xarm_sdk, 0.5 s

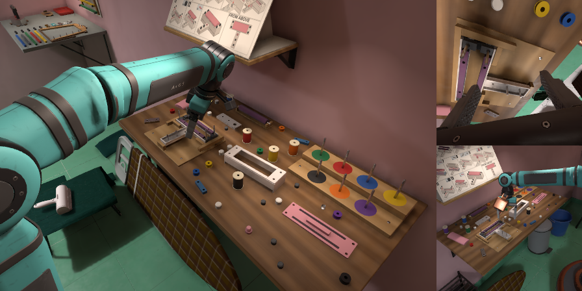R 627 251 94, -17 28 -95, -85 -52 0, 90. Camera 214 -334 588, 51 59 -63, 74 -67 -3
arm.set_servo_cartesian([627.2, 251.1, 93.6, -179.9, 18.9, -58.6])
arm.set_gripper_position(692)

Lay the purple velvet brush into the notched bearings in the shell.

arm.set_servo_cartesian([655.2, 198.1, 59.8, -180.0, 33.0, -79.7])
